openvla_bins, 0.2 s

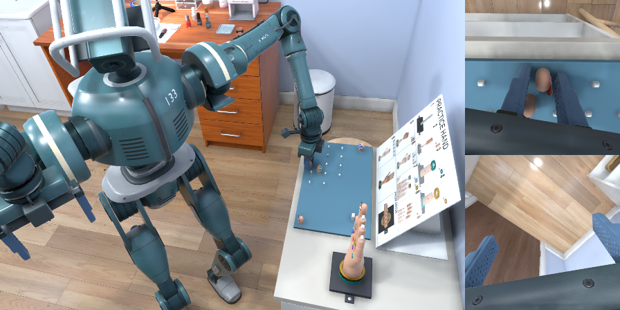R -309 137 686, 10 71 70, 80 -47 36, 110. L 270 28 1367, 10 71 70, 46 -66 60, 29. Base. Camera 1036, -10 -71 -70

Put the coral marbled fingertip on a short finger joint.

128 128 128 128 128 128 255 128 128 128 127 128 128 31 128 128 128
